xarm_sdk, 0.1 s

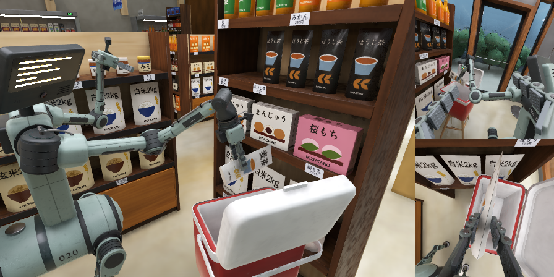R 616 -427 930, 32 -4 -95, -24 -97 -4, 26. L 402 82 1230, 2 -100 -7, -91 -5 42, 116. Camera 98 -938 1332, 55 74 -40, 80 -60 -1
right.set_servo_cartesian([616.1, -426.5, 930.0, -177.3, -18.9, -15.0])
right.set_gripper_position(190)
left.set_servo_cartesian([401.9, 82.1, 1229.9, 99.4, -64.8, -7.1])
left.set_gripper_position(850)

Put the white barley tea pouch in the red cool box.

right.set_servo_cartesian([606.3, -451.6, 885.1, -178.8, -11.6, -15.8])
right.set_gripper_position(160)
